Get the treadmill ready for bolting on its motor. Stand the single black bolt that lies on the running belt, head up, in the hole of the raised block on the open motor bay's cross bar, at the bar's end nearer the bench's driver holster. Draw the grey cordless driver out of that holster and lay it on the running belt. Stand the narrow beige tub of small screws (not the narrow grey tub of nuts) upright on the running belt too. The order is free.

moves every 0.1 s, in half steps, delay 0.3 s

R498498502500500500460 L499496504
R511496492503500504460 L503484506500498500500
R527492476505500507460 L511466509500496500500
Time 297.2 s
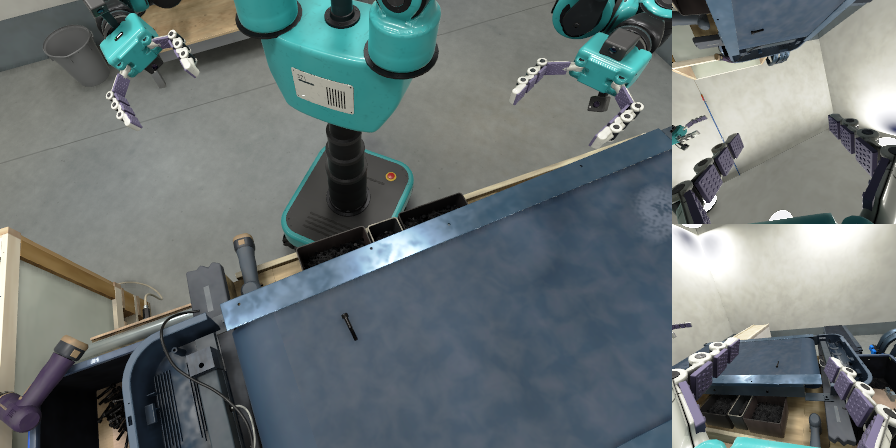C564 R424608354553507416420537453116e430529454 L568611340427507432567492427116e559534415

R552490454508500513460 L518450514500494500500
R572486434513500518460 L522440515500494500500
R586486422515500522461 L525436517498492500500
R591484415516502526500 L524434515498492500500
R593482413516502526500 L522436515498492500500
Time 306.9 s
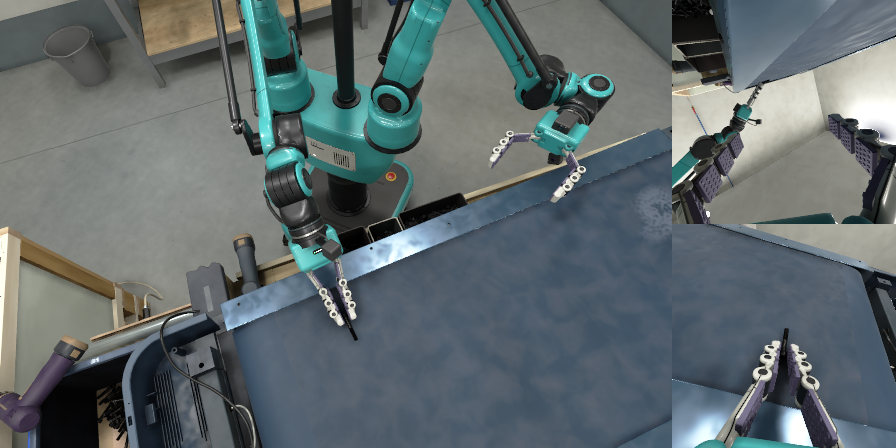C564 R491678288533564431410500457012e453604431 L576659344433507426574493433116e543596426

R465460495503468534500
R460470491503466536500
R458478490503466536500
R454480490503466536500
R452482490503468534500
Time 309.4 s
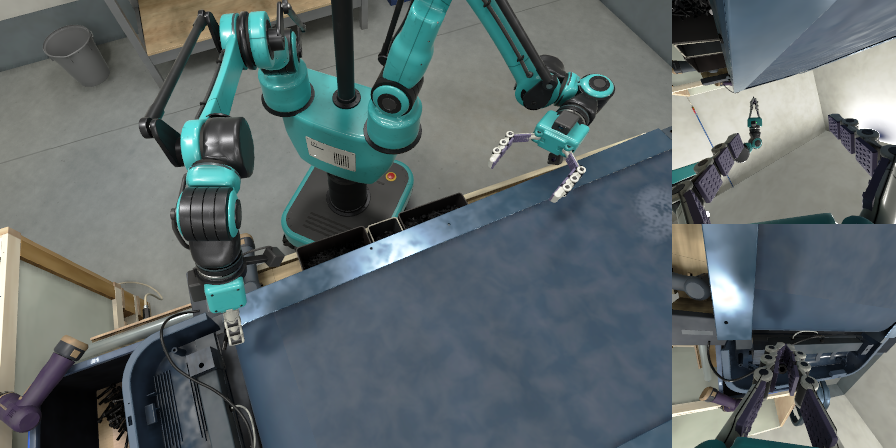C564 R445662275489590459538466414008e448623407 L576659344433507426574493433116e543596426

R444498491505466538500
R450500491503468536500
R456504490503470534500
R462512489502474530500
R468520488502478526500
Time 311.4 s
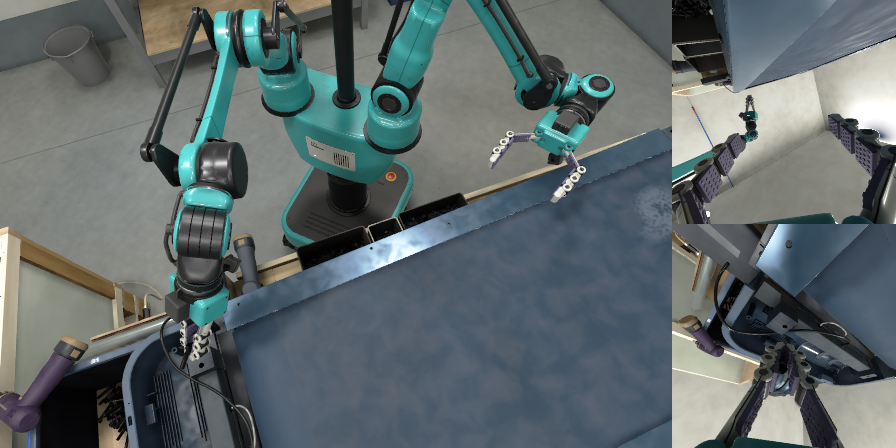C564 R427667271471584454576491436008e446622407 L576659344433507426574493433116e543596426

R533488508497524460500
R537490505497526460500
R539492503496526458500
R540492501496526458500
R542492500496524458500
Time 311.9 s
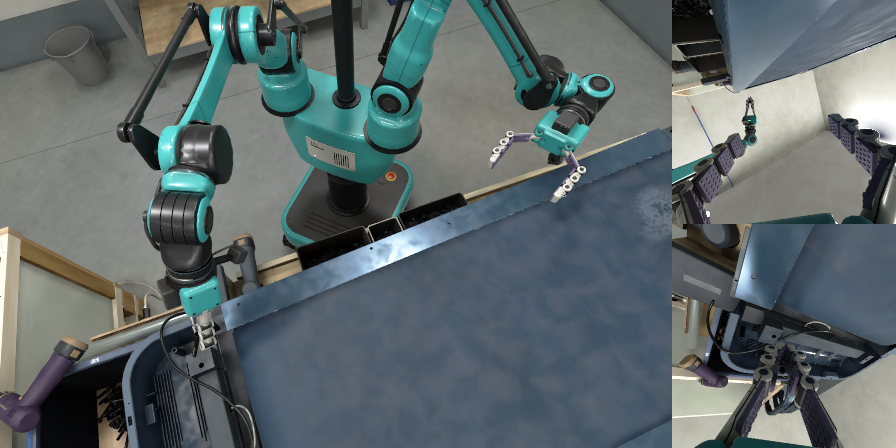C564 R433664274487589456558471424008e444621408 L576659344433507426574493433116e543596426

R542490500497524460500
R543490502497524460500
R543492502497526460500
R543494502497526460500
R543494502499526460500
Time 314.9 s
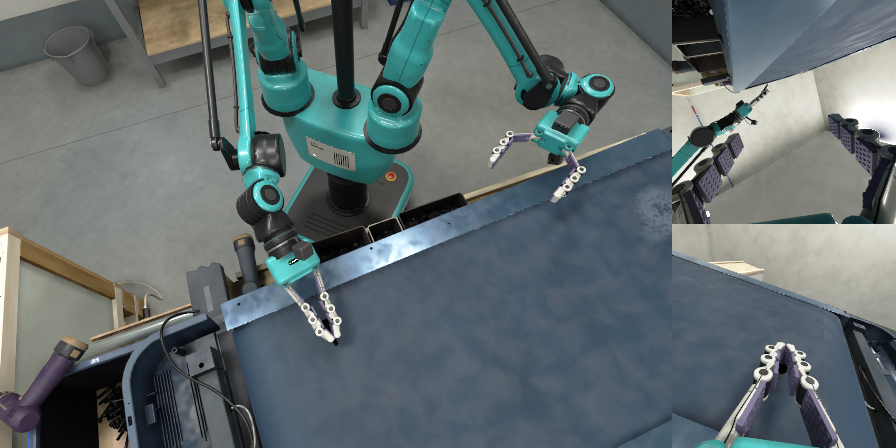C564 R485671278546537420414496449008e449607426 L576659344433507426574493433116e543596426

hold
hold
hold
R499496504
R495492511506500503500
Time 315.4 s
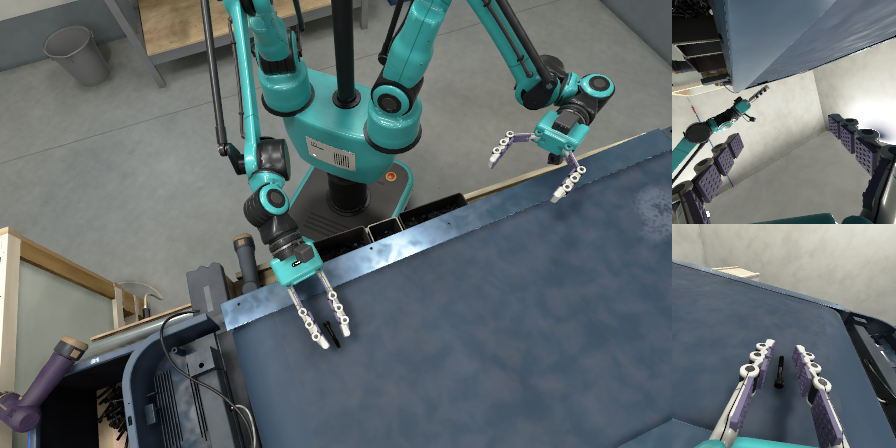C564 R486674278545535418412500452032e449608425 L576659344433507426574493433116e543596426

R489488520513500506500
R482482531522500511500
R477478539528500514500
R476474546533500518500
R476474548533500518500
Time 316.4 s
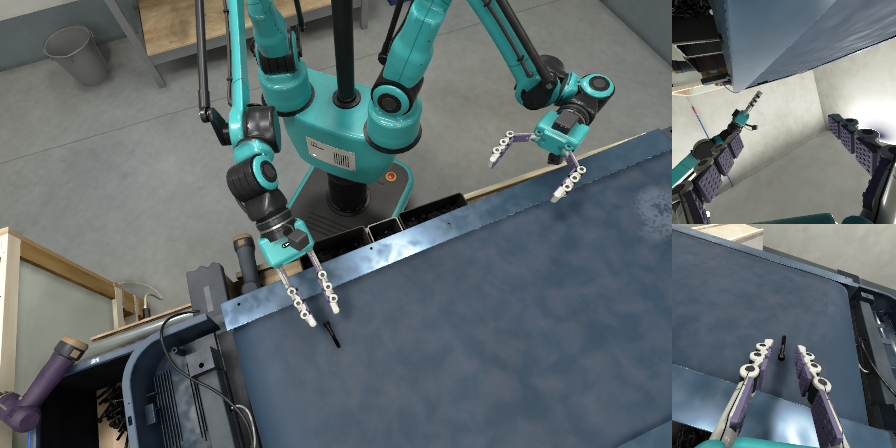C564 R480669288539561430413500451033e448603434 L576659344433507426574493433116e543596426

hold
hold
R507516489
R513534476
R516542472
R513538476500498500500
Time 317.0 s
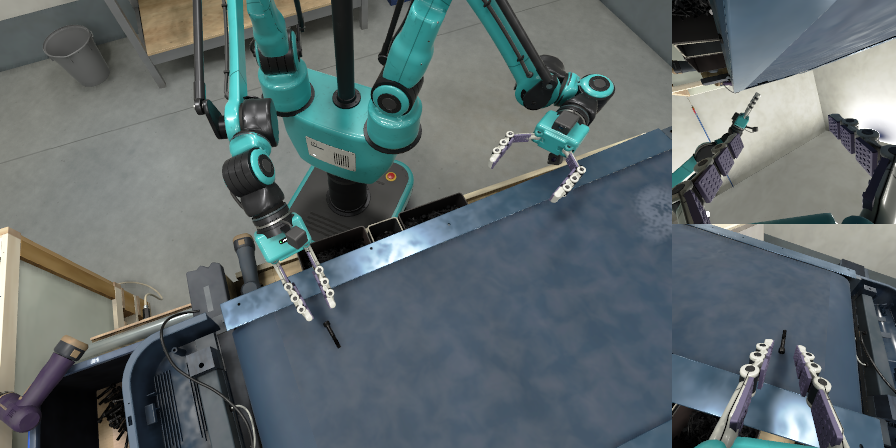C564 R479668290537565433413500451032e448602436 L576659344433507426574493433116e543596426

R508530487
R503524494
R502516500
hold
hold
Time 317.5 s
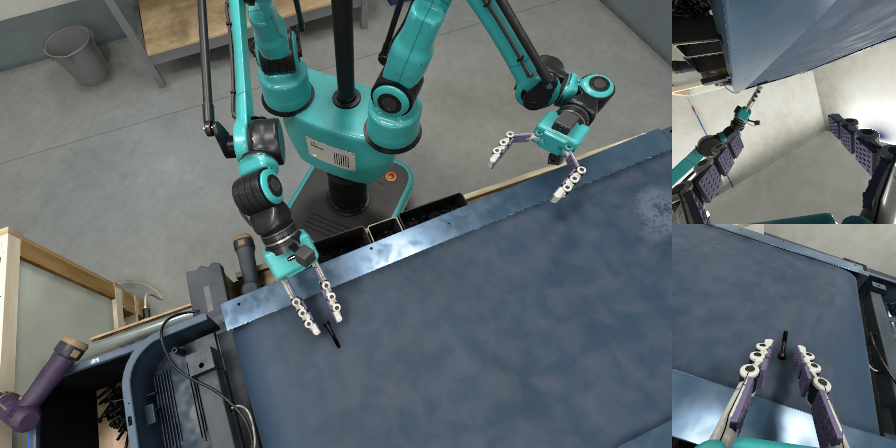C564 R482676285538564433413500451032e449606429 L576659344433507426574493433116e543596426

R498498502500500500476
hold
hold
hold
hold
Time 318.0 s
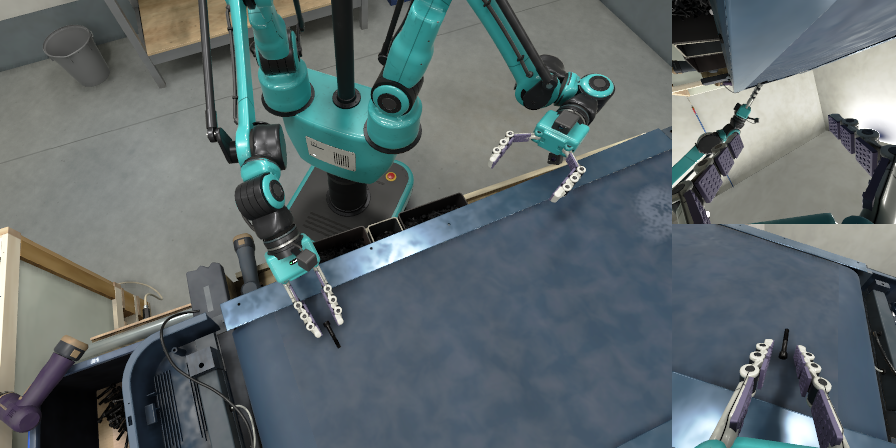C564 R482678284538564433413500451033e449606428 L576659344433507426574493433116e543596426

hold
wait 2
R498476502501494508500
R496456503500486516500
R488444502501478524500
R478448499502472530500
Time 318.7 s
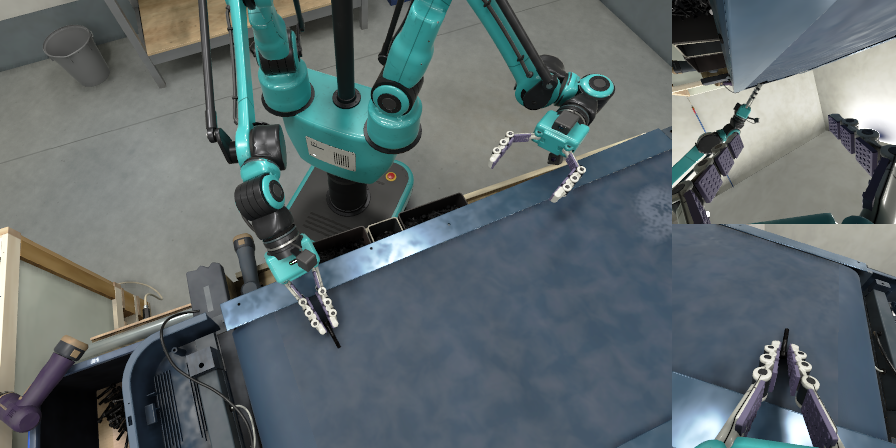C564 R482678284538565434413500451012e449606428 L576659344433507426574493433116e543596426

R471460498503470534500
R469472496501468534500
R467480496501468534500
R465482497501468536500
R461484495503468536500
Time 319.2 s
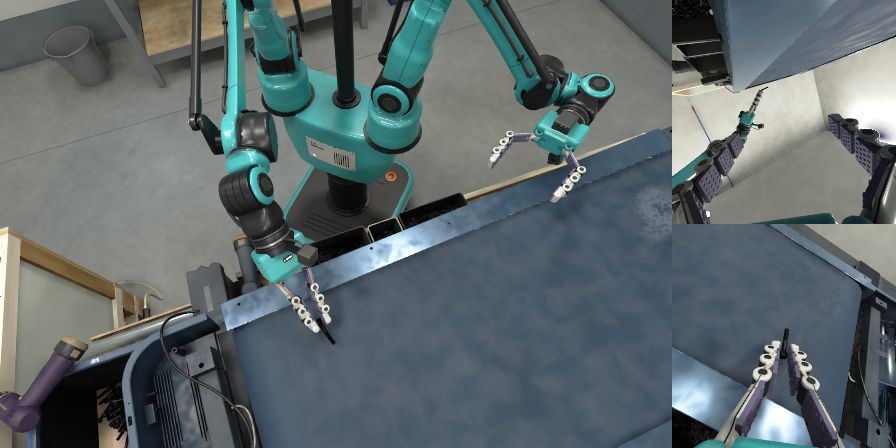C564 R479669283535573441424485436012e449607427 L576659344433507426574493433116e543596426

R461486495503468536500
R461486495503468536500
R461486495501468536500
R461486495501468536500
R461486495503468536500
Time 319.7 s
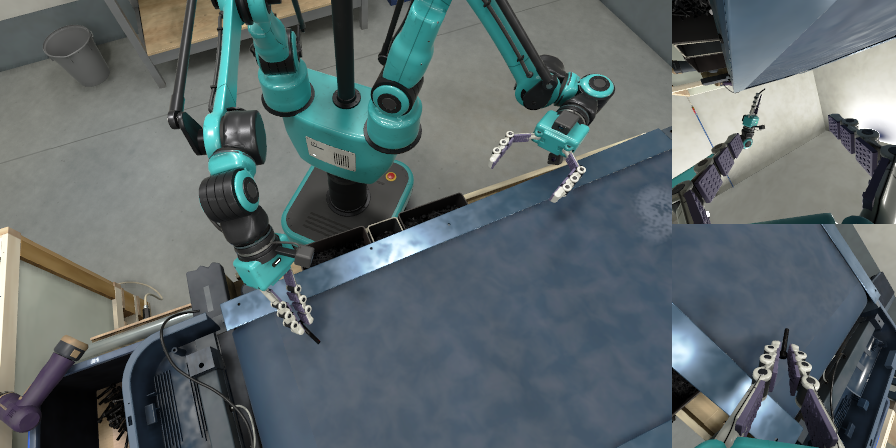C564 R471666282528582450448469421012e448610422 L576659344433507426574493433116e543596426

R463488497503470536500
R463488497503470536500
R461488497501468536500
R459488496503468536500
R453490496503468536500
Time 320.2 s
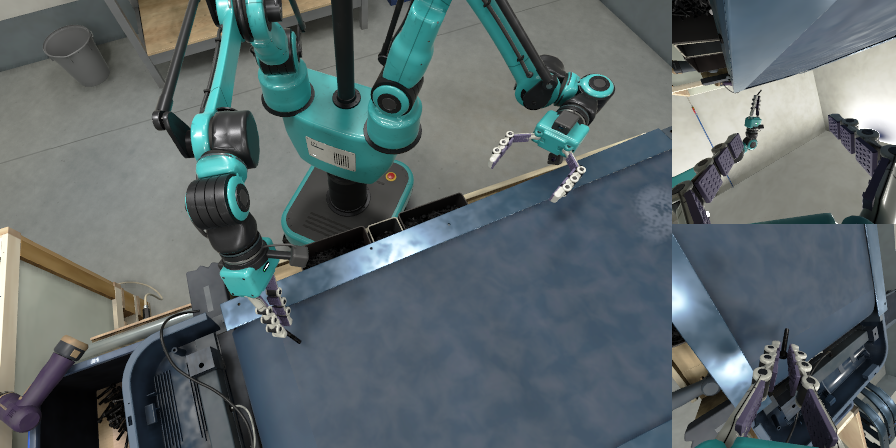C564 R463664280517588456477460411012e448615416 L576659344433507426574493433116e543596426

R449490497503468536500
R447492497501468536500
R445492499503468536500
R447494499503468536500
R447494499503468536500
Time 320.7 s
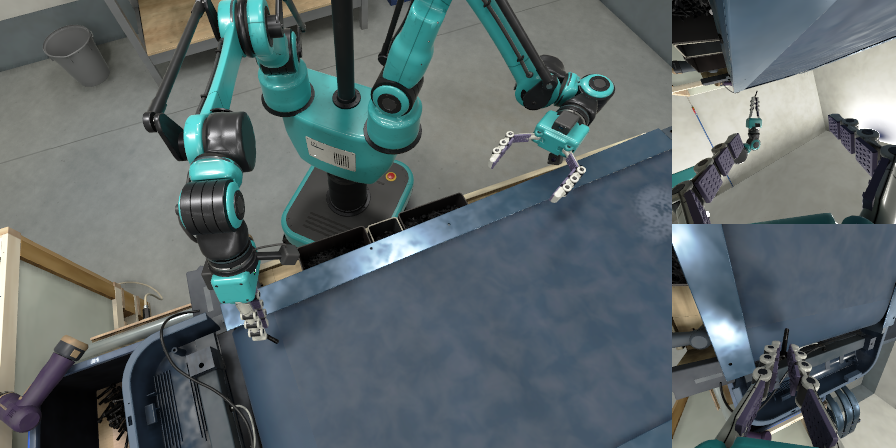C564 R454663279503592460509460409012e448619411 L576659344433507426574493433116e543596426

R451496497503468536500
R451496495501468536500
R448498491501468536500
R444498488503468536500
R443500484503470536500
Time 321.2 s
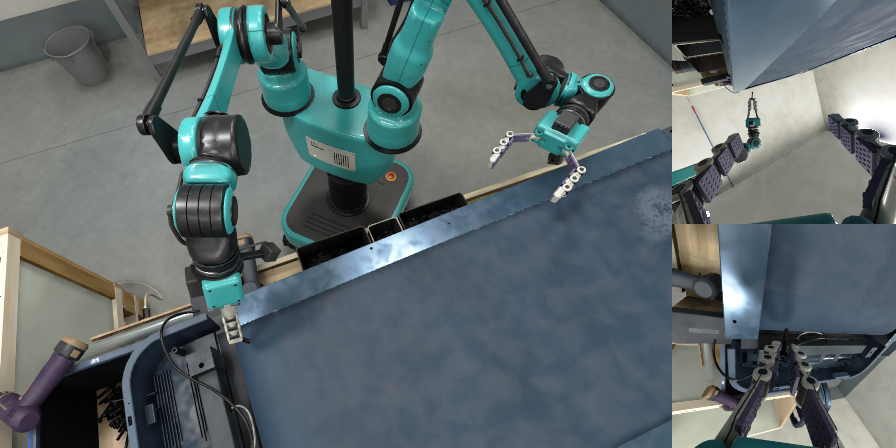C564 R444662278489591460539468414012e448621408 L576659344433507426574493433116e543596426

R445500481503470536500
R453502480501470536500
R457504482501470534500
R463510483502472530500
R469518482502476526500
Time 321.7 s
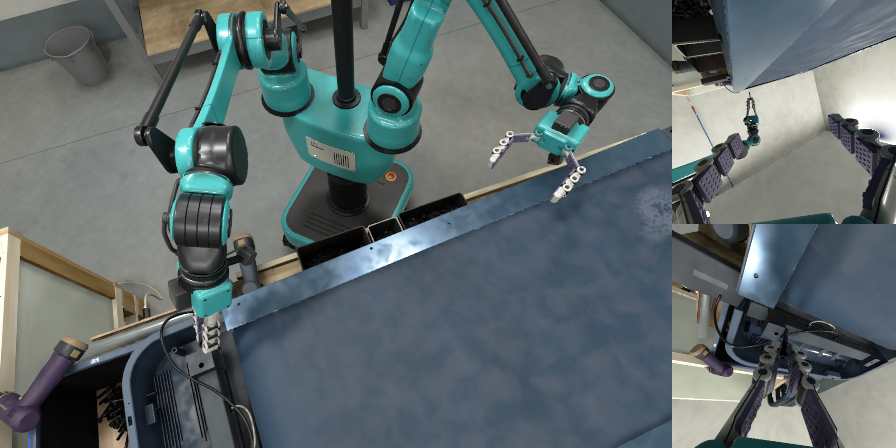C564 R432663274475587458565482426012e447623407 L576659344433507426574493433116e543596426

R479526483501480522500
R488532487500484518500
R495522493
R498510498501494506500
R498500502500498502500
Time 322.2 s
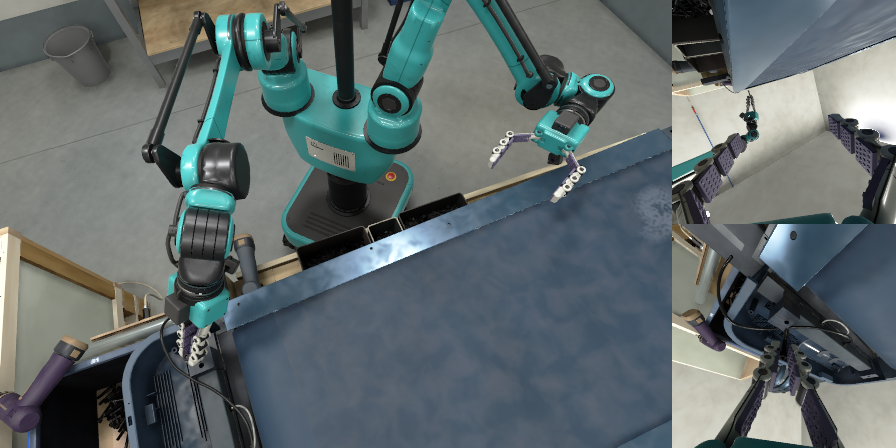C564 R426667269466581453579498439012e446623406 L576659344433507426574493433116e543596426

hold
hold
R500498502
R500502502
R498506502
R498508502
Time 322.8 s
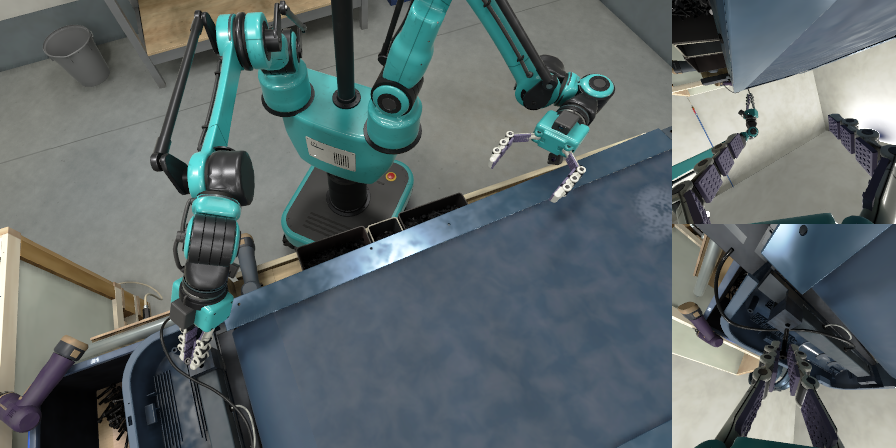C564 R426670268465580452581501442012e447623406 L576659344433507426574493433116e543596426

R499510504
R499510504
R499510504
R498510502
R500512502
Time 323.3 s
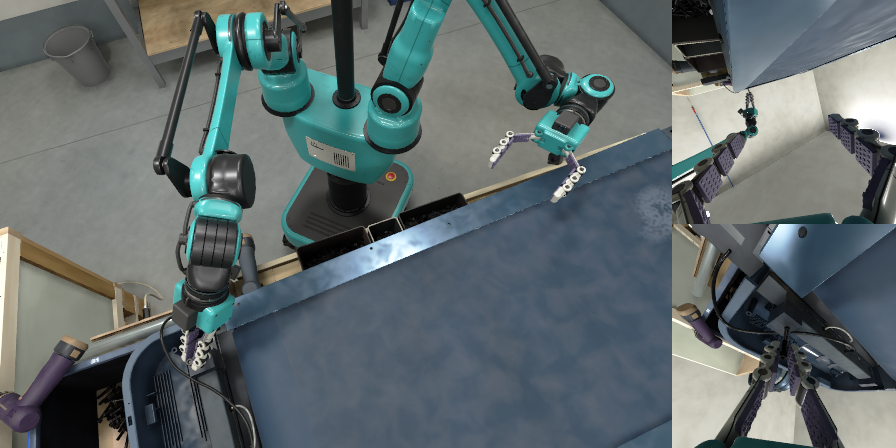C564 R426672268465580452581501442012e447623406 L576659344433507426574493433116e543596426

R500512502
R500510502
R499510504
R499510504
R499512504
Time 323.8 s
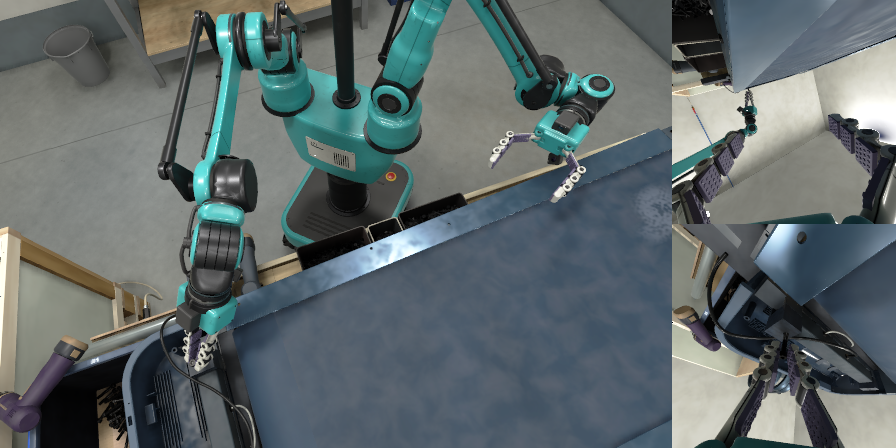C564 R426675268465580452581501442012e447623407 L576659344433507426574493433116e543596426

R498510502
R500512502
R500512502
R500512502
hold
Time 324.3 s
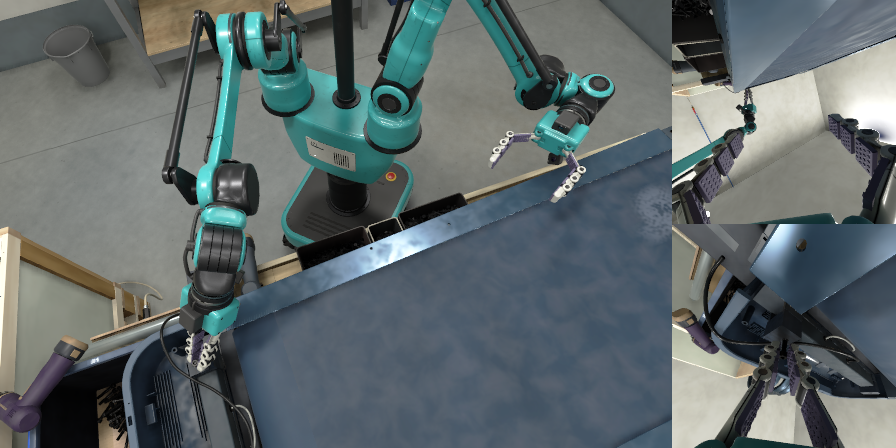C564 R425678268465580452581501442012e447623407 L576659344433507426574493433116e543596426

R498502502
hold
hold
R499496504500500500518
hold
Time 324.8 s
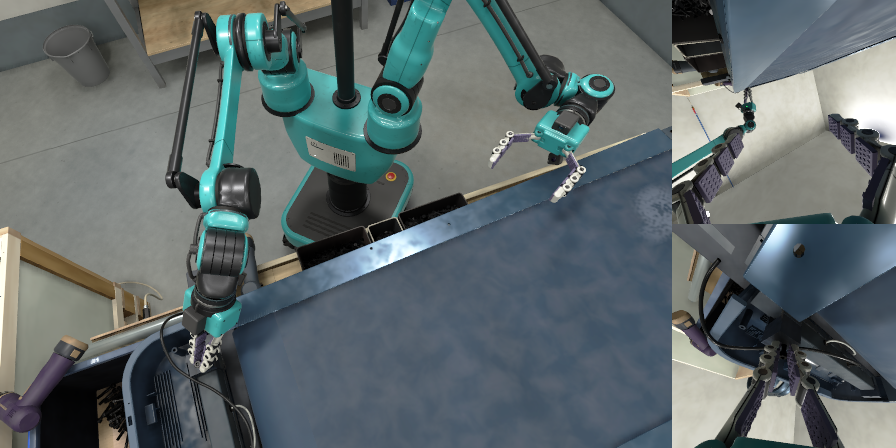C564 R426680268465580452581501442012e447623406 L576659344433507426574493433116e543596426

hold
hold
hold
hold
hold
R503478506
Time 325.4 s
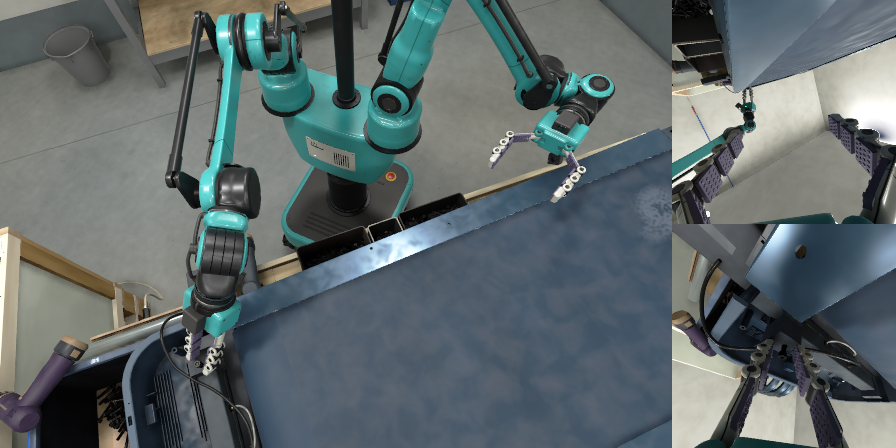C564 R425680268465580452581501442030e447623406 L576659344433507426574493433116e543596426

R505452509500500500522
R509426525500496500500
R510414547502490500500
R510430573504478499500
R508460600506466499500
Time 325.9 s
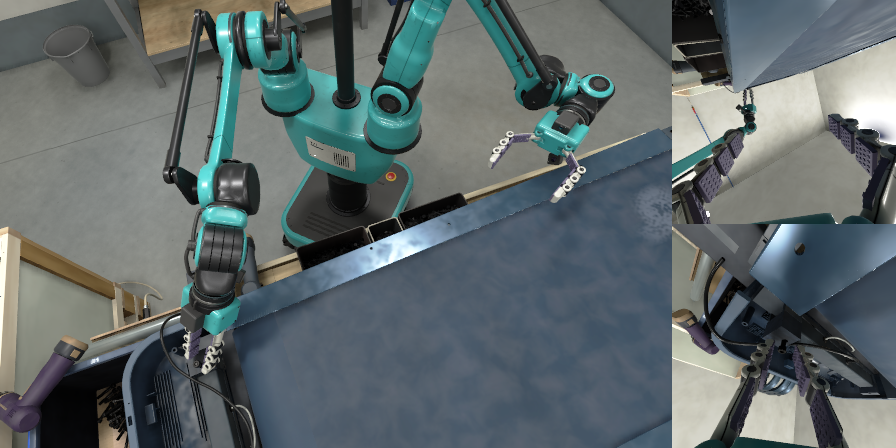C564 R426676269465580452581501442030e447623407 L576659344433507426574493433116e543596426

R506488616508458499500
R505502624508454497500
R503508629510454497500
R505510628510452497500
R505512628510452497500
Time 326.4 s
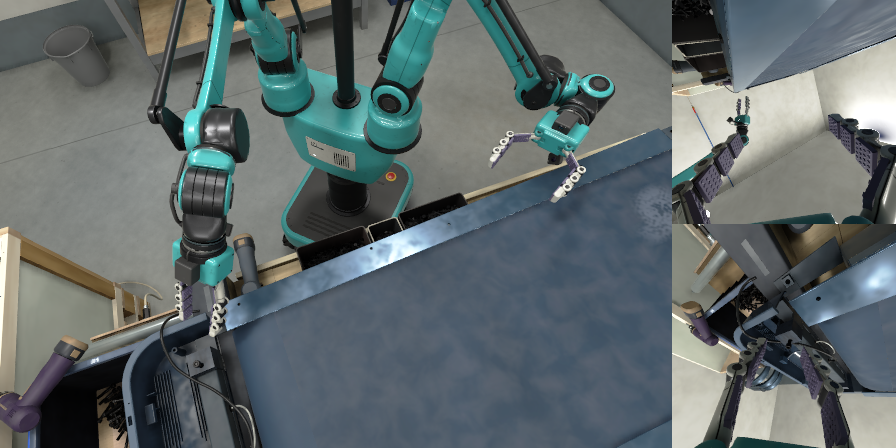C564 R428667286475582449591503459052e445609423 L576659344433507426574493433116e543596426

R505514624510452497500
R504524615510454499500
R504538602512454498500
R503564584510458499500
R503592566508466497500
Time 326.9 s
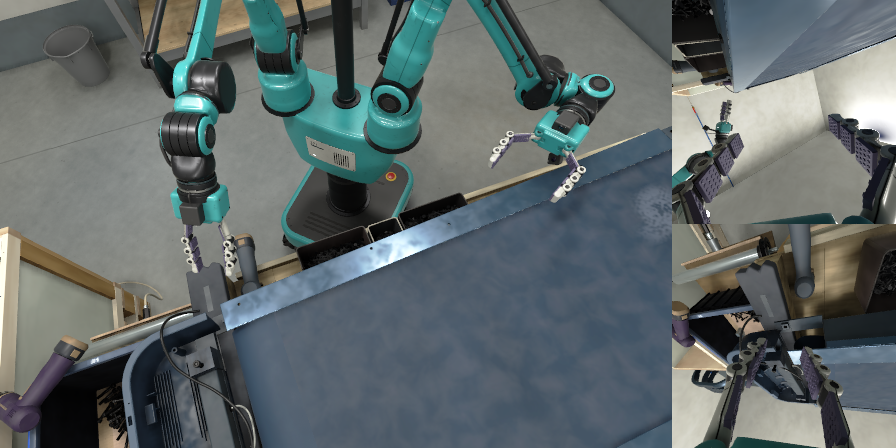C564 R429670312494585448600502492052e443598448 L576659344433507426574493433116e543596425

R502616544506476499500
R502630526506480499500
R500636512506482499500
R499636506506484499500
R499622504504486499500
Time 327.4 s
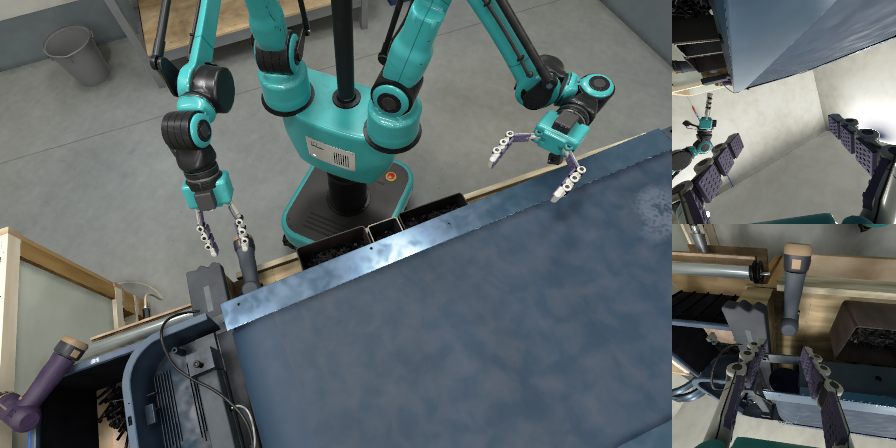C564 R429687327507588453598502518052e443596455 L576659344433507426574493433116e543596425

R501602506504488499500
R501568504
R499536504502496500500
hold
hold
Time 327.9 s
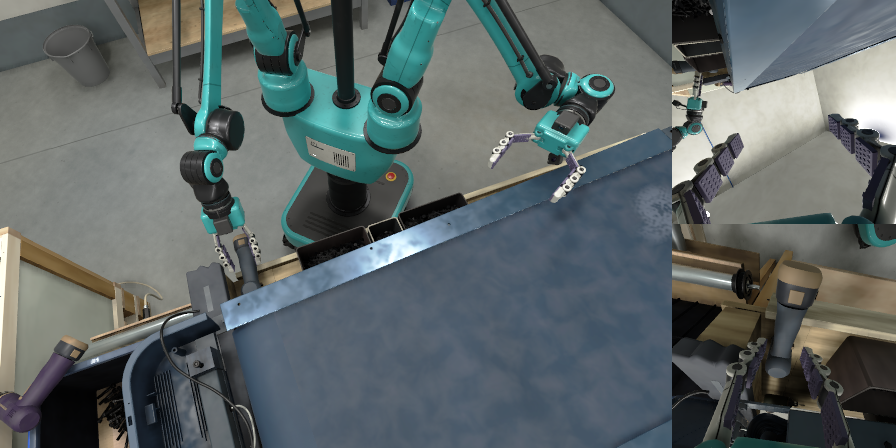C564 R429713328513589456596501529052e439600440 L576659344433507426574493433116e543596426

hold
R500498500
R503510494
R504524487
R508536483
R507542481
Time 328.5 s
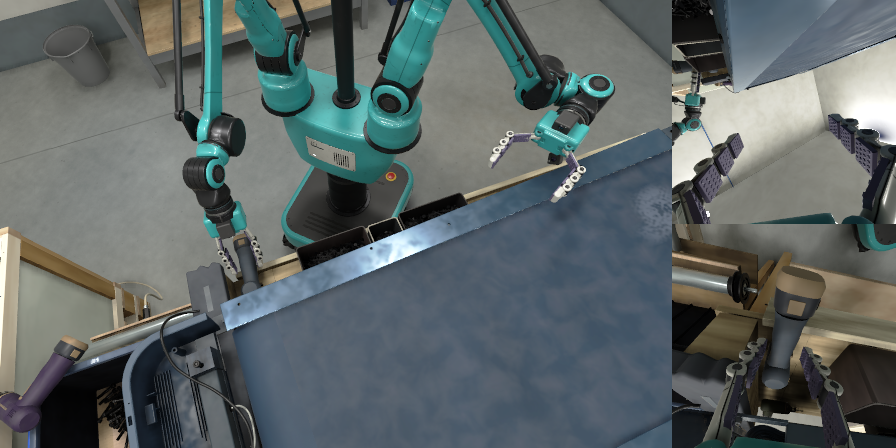C564 R429717328513589457595500530052e438602437 L576659344433507426574493433116e543596425

R507542481
R508538483
R504524487
hold
hold
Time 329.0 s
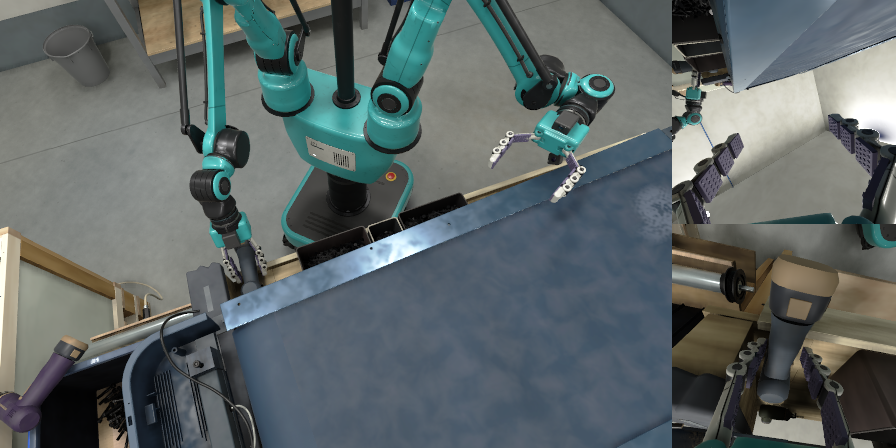C564 R431724324513589457595500530052e437606430 L576659344433507426574493433116e543596426

R500498502502498500460
R500498502502498500460
R498498502500500500460
R500496502500500500462
hold
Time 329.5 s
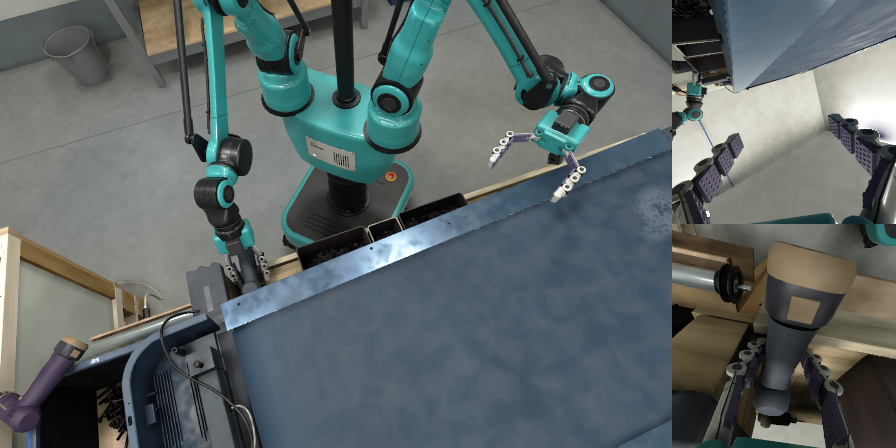C564 R431728322513589457595500530052e437608426 L576659344433507426574493433116e543596426

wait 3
R499478504 L482496498503506492460
R499460506 L462498491506512485460
R499440508 L439498484509520477460
R497428508 L427500482512524470460
R497406510 L419502481513528466460
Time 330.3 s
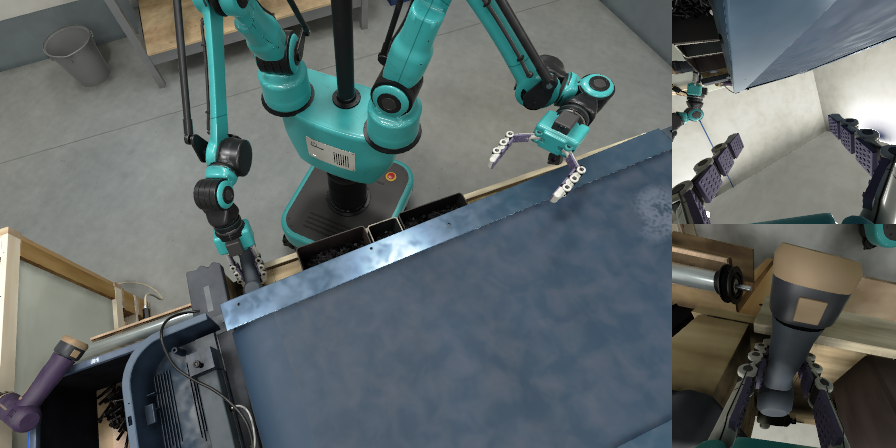C564 R431728322513590458595500530036e437608426 L576659344433508427573492432116e542596426

R496392513 L415502485513528464460
R498380512 L418504493511530464500
R498378512498502498500 L423506500509530462500
R497374510495504493500 L426508506507530463500
R499370508494510485500 L429510512507530463500
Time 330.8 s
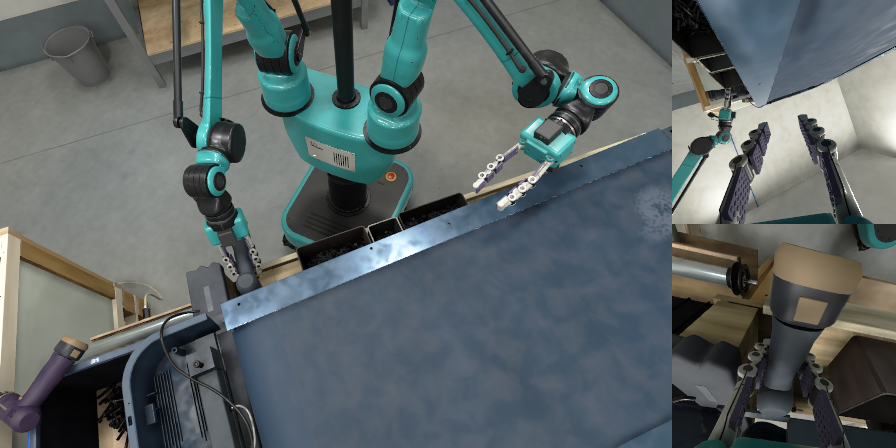C564 R431713323513590459595500530036e439602436 L561660339425529441558485420034e532595429

R499364506491516475500 L431514515505530463500
R501360504489520467500 L438516519503530463500
R500356502489524463500 L444520522501530464500
R500354502491526461500 L449522523501530464500
R502354502491526461500 L453524525499532464500
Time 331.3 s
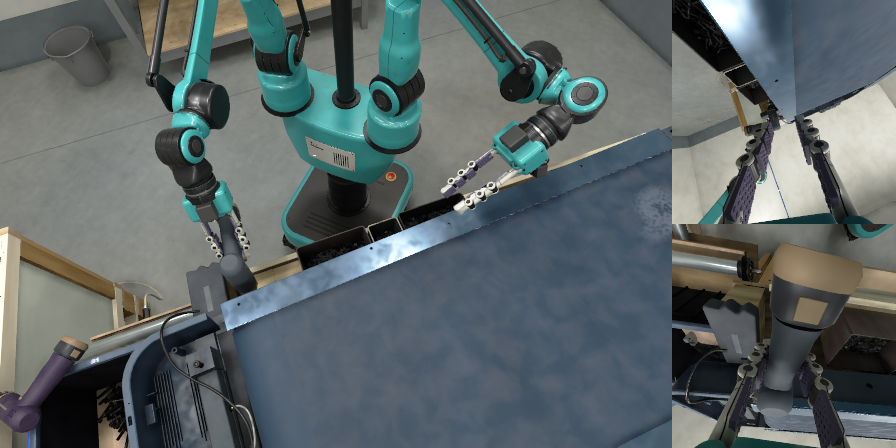C564 R431688325517588456596494526036e441597450 L545662339425553460534479408034e523594436

R504358501488526459500 L459526524499532464500
R509370495488526459500 L465530523497532464500
R518386485488526459500 L469532522495530464500
R532410471489526461500 L475534522493530465500
R545436458489526461500 L478536519491532465500
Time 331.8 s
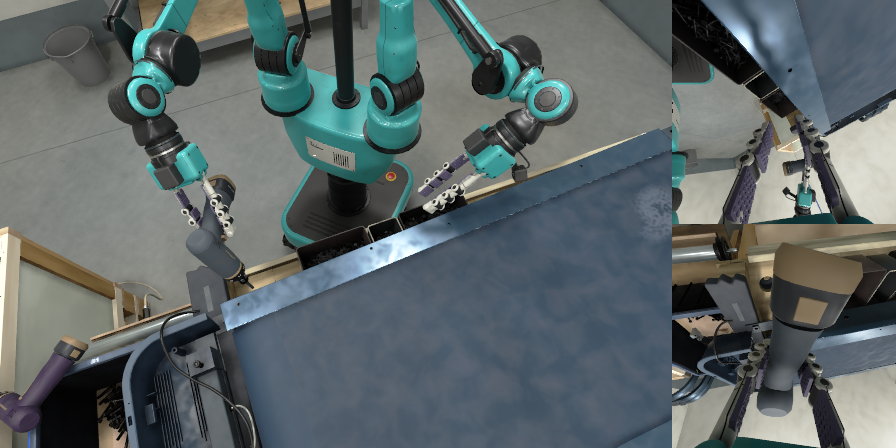C564 R431659324532579447594468509036e442595460 L535668343435572477506474403034e519595443

R561464443489524461500 L482536519491532465500
R573488431488524459500 L486538516491532465500
R582508422488524459500 L488538514491532467500
R590518417488526459500 L491538511489532467500
R591524415488526459500 L493536507487532467500
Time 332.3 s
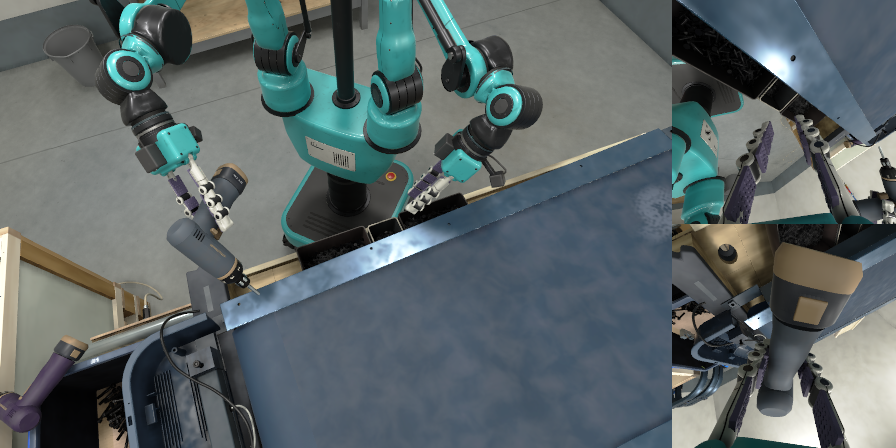C564 R438642317541564435582443495036e443595462 L529676347451586487477473407034e518596450

R594526417489524461500 L497536505487532467500
R594526417489524461500 L497534505485534468500
R593526415491524461500 L496534503485534468500
R593526415491524461500 L498532500485534468500
R592528417489524461500 L498532498486534470500
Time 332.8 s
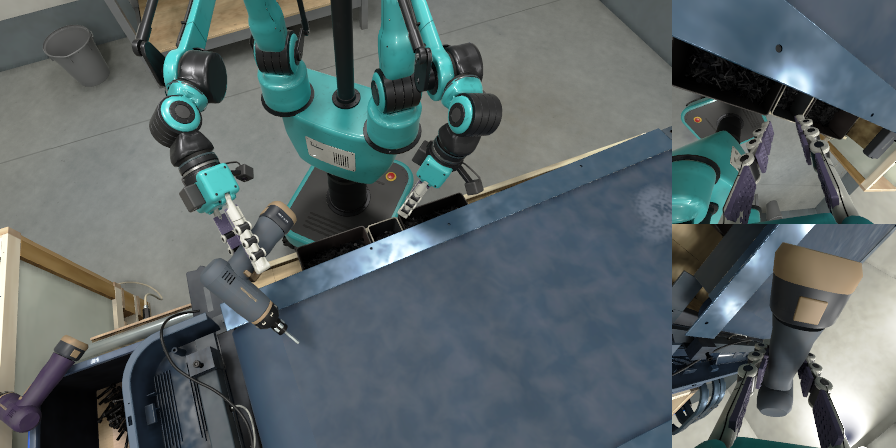C564 R457647299543547423560421486036e443597453 L527685348471595490450476417034e520597455

R583536426489524461500 L497530496484534470500
R570548438489522463500 L495526495484534470500
R549570459492518471500 L495522495482534470500
R529586478493514479500 L495520493482534472500
R515580492496508486500 L495520493482534472500
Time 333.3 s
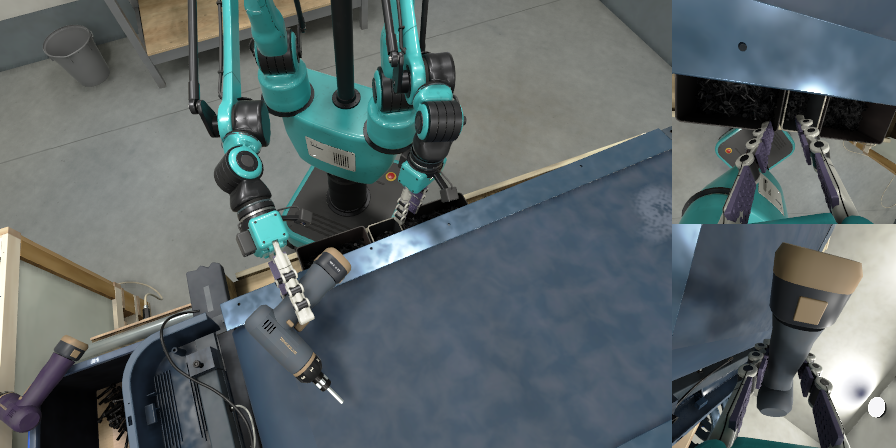C564 R476654281539530413532407483036e447601437 L527692347490598485426483435034e524598458

R504560501497504492500 L495520493484534472500
R501540504 L495516495487530476500
R501526506 L495512495489524481500
R501514504 L498506498492514489500
hold
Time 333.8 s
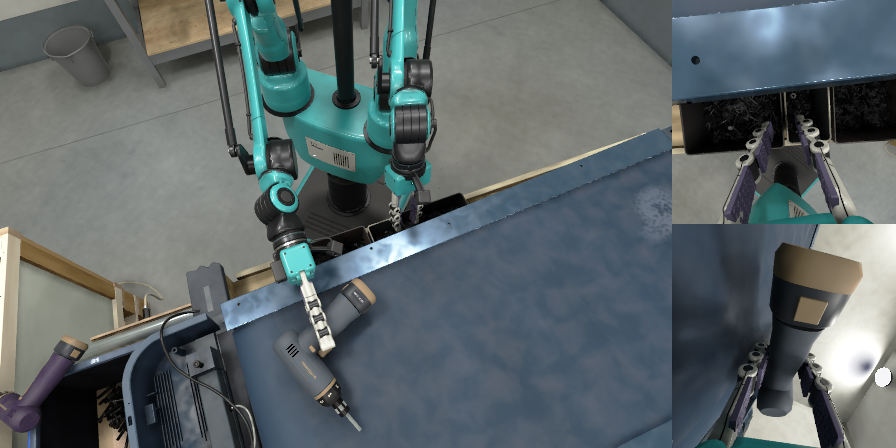C564 R483670275534521408515403484036e451608425 L526698345506596473410494457034e527599461

L498498502
hold
hold
hold
hold
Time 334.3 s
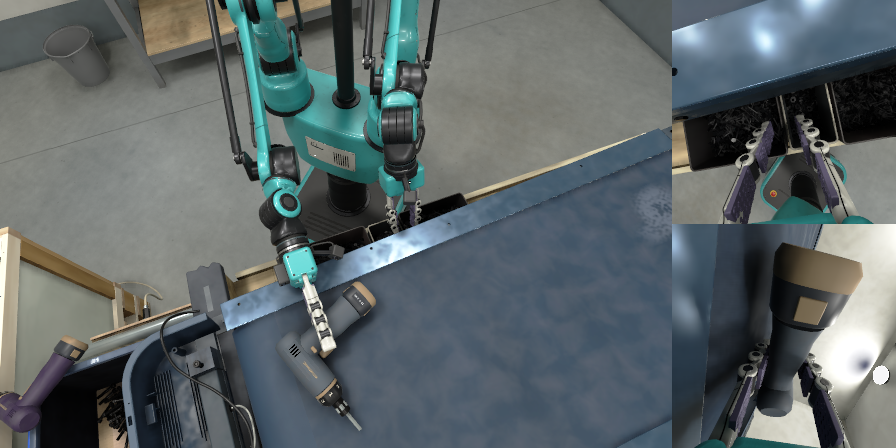C564 R483674275534519408515402486036e451610422 L526700344511594468406500467034e529599461

hold
L500496502
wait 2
R502490498512500502520 L502514498
R505484491523500505500 L503530494
R508478485534500510500 L505544489
R507478481540500515537 L504548487
R507482481545500516500 L505548489
R505488481547500516500 L503544490500500500466
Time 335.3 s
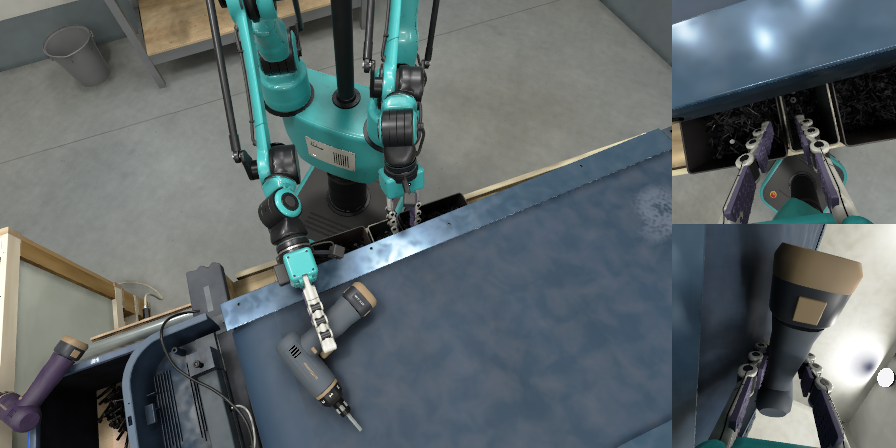C564 R483673274534523409516403481038e451609423 L526702343511594468406500467034e529598458

R505490479547502516500 L501528494
R507492479547502516515
R506496485547500518500
R503502494549500518500
R500504498547500516500 L498500500
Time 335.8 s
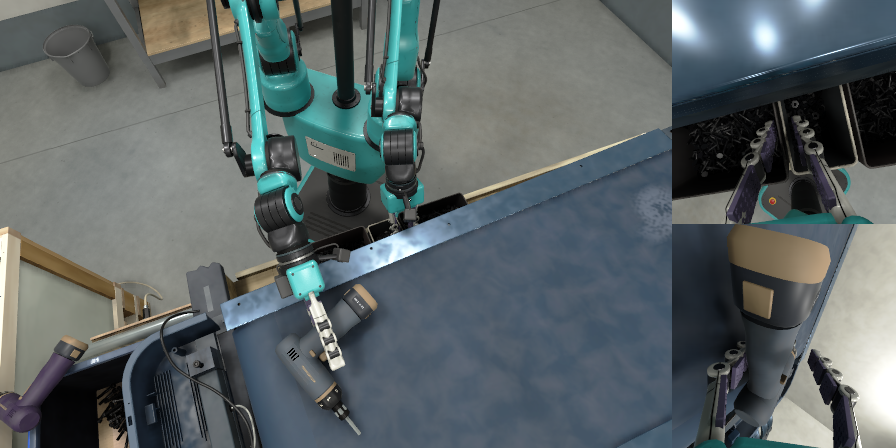C564 R485671269530554421526416453075e453610422 L527712340511594468406500467014e527595445

R498506502547500516500 L500500502
R493508519544500514500 L517500508
R487508536540500515500 L536500513
R485494551532500512500 L557500520
R487474552521500509500 L575500528
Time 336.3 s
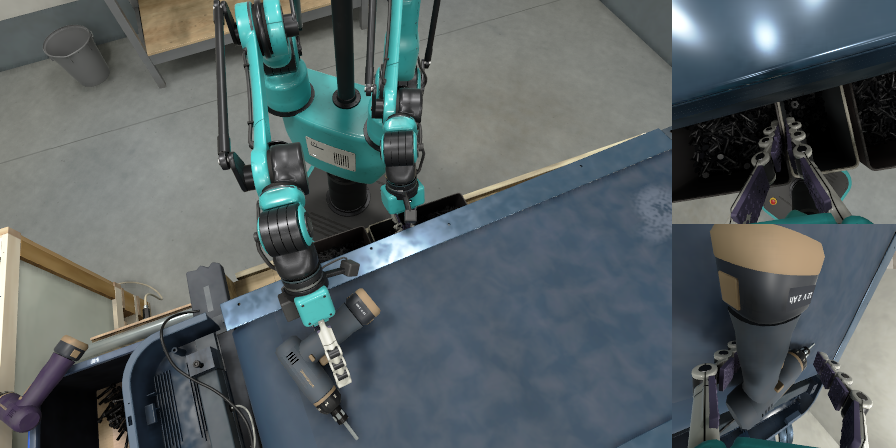C564 R486672267521580444536440428091e456622409 L527713341512594468406500467007e527595445

R492442545508500503500 L585500531
R497414537496500499500 L589500534
R498404529492500497500 L587500532
R497412521490500497500 L583498531
R496438513 L581498529
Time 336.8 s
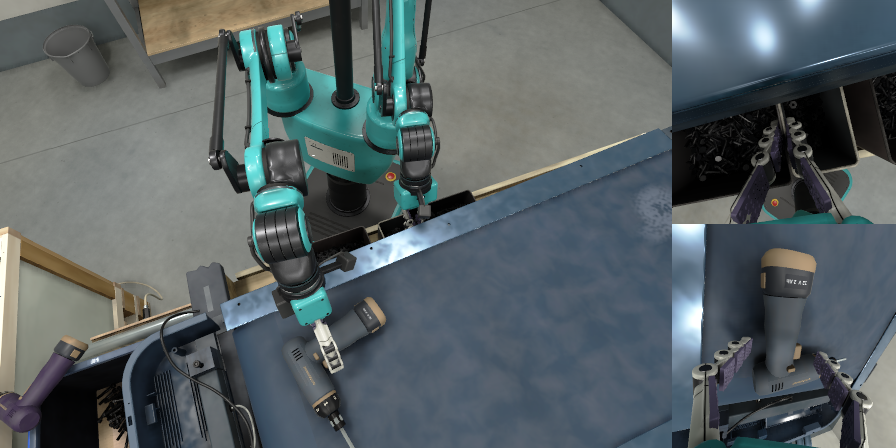C564 R483670275514591462539459417090e457628404 L535713343508594466405497468007e525596449

L578498528
R498486502498500498500 L576498528
L570498527
L551498521
hold
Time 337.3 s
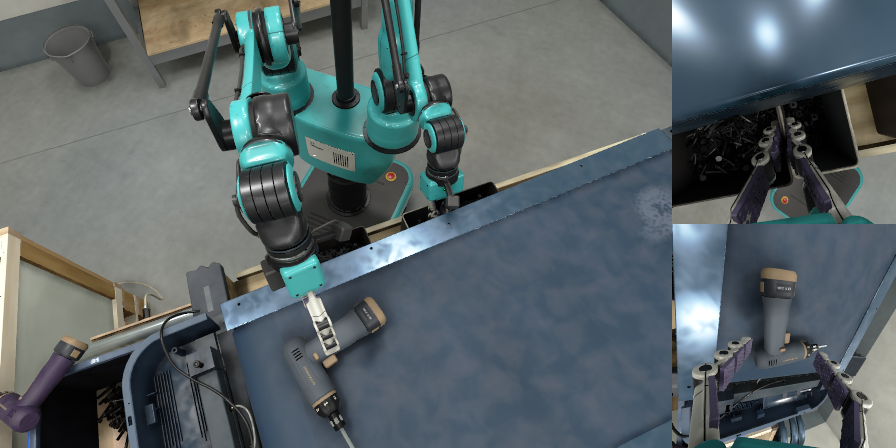C564 R482655279516589457539455420090e456623408 L549713348509594467405498468007e521596451

hold
L511496507
hold
hold
hold
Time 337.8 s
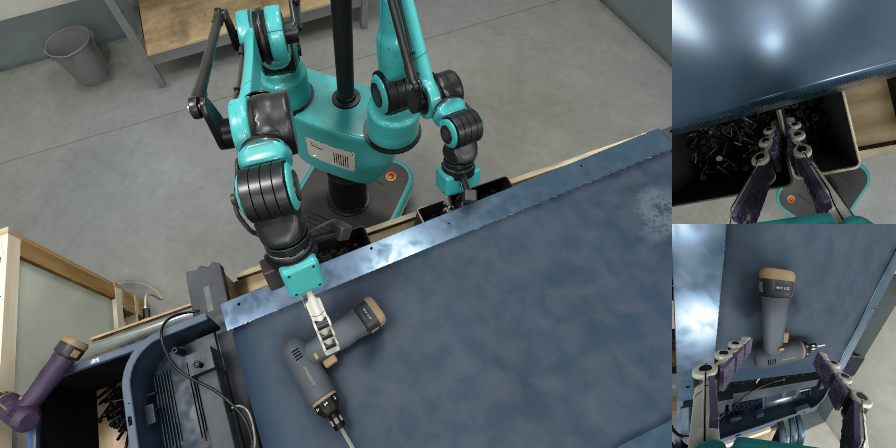C564 R482655278516589457538454420090e456622408 L558713351510594467406499467007e519596450

hold
hold
hold
hold
hold
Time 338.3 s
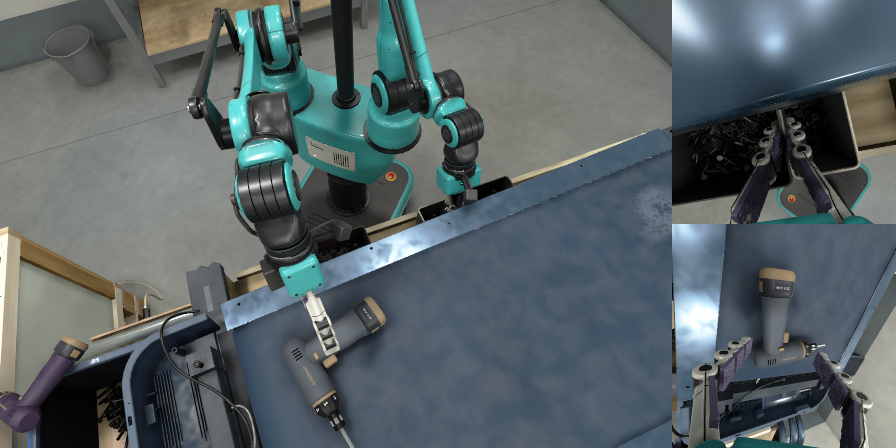C564 R482655278516589457538454420090e456622408 L558713351510594468406499467006e518596450

hold
hold
hold
hold
hold
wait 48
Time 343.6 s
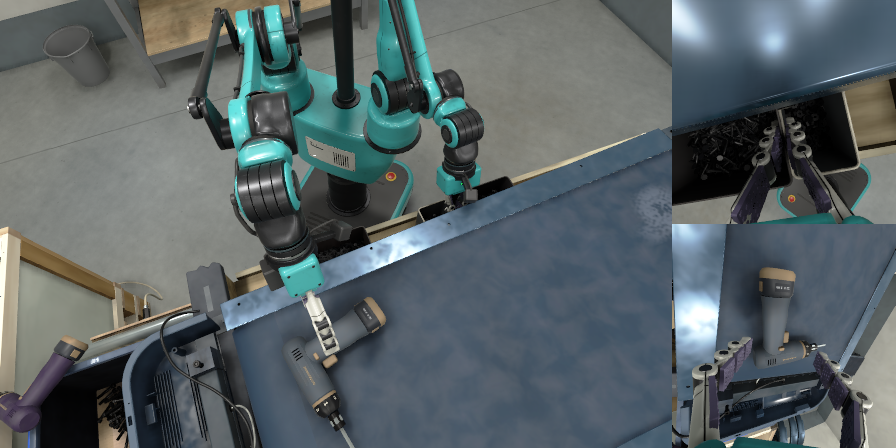C564 R482655278516589457538454420090e456622408 L558713351510594468406499467006e518596450

hold
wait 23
R497496508
R490490530
R478484560500500500460
R468488591500502498460
